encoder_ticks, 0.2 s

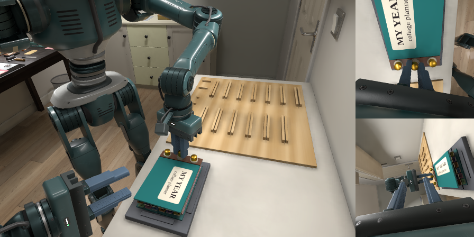R joints 82 41 -125 52 21 78 -37, 557 -209 175, 7 99 -14, 5 -14 -99, 40. L joints 76 10 -94 75 -101 80 164, 486 1 75, -1 -1 -100, -99 -14 1, 15. Torso joints 486. Base. Camera 863 -327 521, -63 54 -56, 68 73 -6
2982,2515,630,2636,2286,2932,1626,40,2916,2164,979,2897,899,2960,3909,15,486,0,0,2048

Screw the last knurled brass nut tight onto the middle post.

2983,2514,630,2636,2286,2932,1627,40,2916,2167,977,2903,896,2960,3914,0,486,0,0,2048
